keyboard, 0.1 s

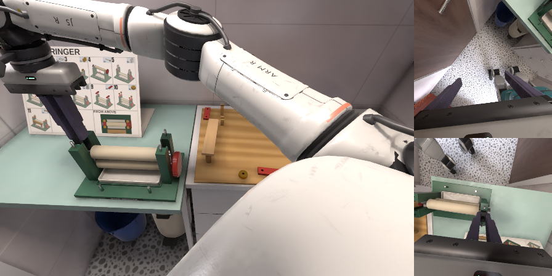R -317 296 346, 0 100 0, -100 0 6, 15. L -388 157 -116, 0 100 0, 67 0 74, 128. Base. Head -48 42. Camera 1333, 0 67 74, 100 0 0

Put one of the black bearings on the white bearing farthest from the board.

R> f2 x8
